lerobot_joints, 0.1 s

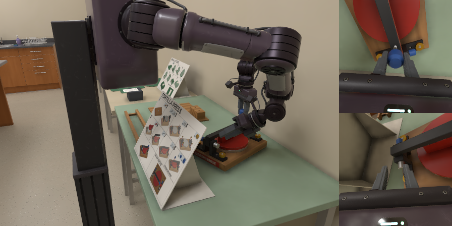R joints 78 31 -115 74 -58 50 -141, 399 -88 956, -56 55 -61, 82 28 -50, 31. L joints 84 5 -105 55 -74 3 139, 570 37 977, 0 0 -100, 5 100 0, 30. Torso joints 876. Base. Camera -99 -824 1396, 32 87 -37, 94 -35 -2
{"right_j1.pos": 78.4, "right_j2.pos": 30.8, "right_j3.pos": -114.8, "right_j4.pos": 74.0, "right_j5.pos": -58.2, "right_j6.pos": 50.5, "right_j7.pos": -141.2, "right_grip.pos": 28, "left_j1.pos": 84.0, "left_j2.pos": 5.0, "left_j3.pos": -104.8, "left_j4.pos": 55.0, "left_j5.pos": -73.9, "left_j6.pos": 3.5, "left_j7.pos": 138.6, "left_grip.pos": 28, "t1.pos": 875.8, "forward.pos": 0.0, "left.pos": 0.0, "turn_left.pos": 0.0}

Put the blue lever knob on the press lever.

{"right_j1.pos": 78.4, "right_j2.pos": 30.8, "right_j3.pos": -114.8, "right_j4.pos": 74.0, "right_j5.pos": -58.2, "right_j6.pos": 50.5, "right_j7.pos": -141.2, "right_grip.pos": 28, "left_j1.pos": 83.5, "left_j2.pos": 5.4, "left_j3.pos": -104.8, "left_j4.pos": 55.7, "left_j5.pos": -73.5, "left_j6.pos": 2.9, "left_j7.pos": 139.0, "left_grip.pos": 0, "t1.pos": 875.8, "forward.pos": 0.0, "left.pos": 0.0, "turn_left.pos": 0.0}
